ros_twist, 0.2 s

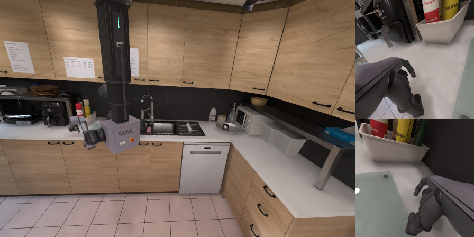R 773 -202 34, -4 25 -97, 100 5 -3, 28, tips 15 17 109, 24 76 110, 5 43 75, -11 40 66, -27 37 59. L 679 196 34, 6 -25 -97, -95 -30 2, 27, tips 15 -17 109, 23 -75 110, 5 -44 75, -11 -40 66, -27 -38 60. Base. Camera -1156 540 825, 63 -70 -34, -72 -69 7

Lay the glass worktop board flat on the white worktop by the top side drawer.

right_twist: {linear: {x: 0.000, y: 0.000, z: 0.000}, angular: {x: 0.00, y: 0.00, z: 0.00}}
right_gripper: {position: 0.027}
right_thumb: {thumb_x: 0.000, thumb_y: 0.000, thumb_z: 0.000}
right_index: {index_x: 0.000, index_y: 0.000, index_z: 0.000}
right_middle: {middle_x: 0.000, middle_y: 0.000, middle_z: 0.000}
right_ring: {ring_x: 0.000, ring_y: 0.000, ring_z: 0.000}
right_little: {little_x: 0.000, little_y: 0.000, little_z: 0.000}
left_twist: {linear: {x: 0.000, y: 0.000, z: 0.000}, angular: {x: 0.00, y: 0.00, z: 0.00}}
left_gripper: {position: 0.027}
left_thumb: {thumb_x: 0.000, thumb_y: 0.000, thumb_z: 0.000}
left_index: {index_x: 0.000, index_y: 0.000, index_z: 0.000}
left_middle: {middle_x: 0.000, middle_y: 0.000, middle_z: 0.000}
left_ring: {ring_x: 0.000, ring_y: 0.000, ring_z: 0.000}
left_little: {little_x: 0.000, little_y: 0.000, little_z: 0.000}
cmd_vel: {linear: {x: -0.069, y: -0.064}, angular: {z: 0.00}}
